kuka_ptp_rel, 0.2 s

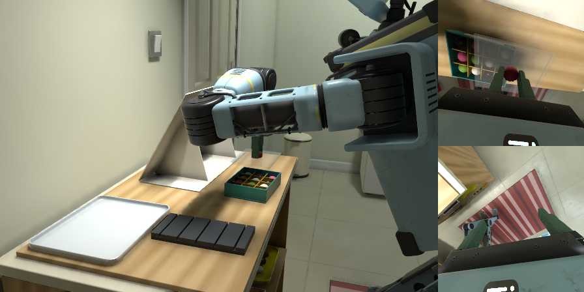R joints 147 83 -103 112 -81 104 -150, 402 -459 215, -1 0 -100, 0 -100 0, 110. L joints 105 24 -77 110 81 -101 102, 438 59 100, 0 -1 -100, 31 -95 1, 28. Torso joints 387. Base. Camera -160 991 423, 60 -75 -27, -78 -63 2

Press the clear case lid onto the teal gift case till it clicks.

L: PTP_REL {A1 -1.36, A2 7.13, A3 0.68, A4 7.71, A5 0.66, A6 0.17, A7 -0.78}
L: GRIP(20.2)
